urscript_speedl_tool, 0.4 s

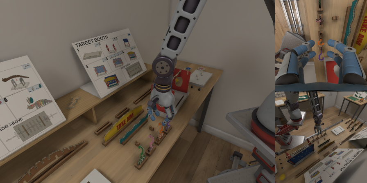R 89 461 495, 0 100 -1, -79 1 61, 33, tips 18 -24 147, 18 25 147, -18 24 146, -18 -25 146. Base. Camera 1387, -1 55 84, 100 2 0

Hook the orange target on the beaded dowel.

speedl(in_tool([-0.050, -0.002, 0.039, -0.31, 0.08, -0.02]), a=5)
rq_move(188)
set_thumb([0.000, 0.000, 0.000])
set_index([0.000, 0.000, 0.000])
set_middle([0.000, 0.000, 0.000])
set_ring([0.000, 0.000, 0.000])
set_base([0.000, 0.000, 0.000])
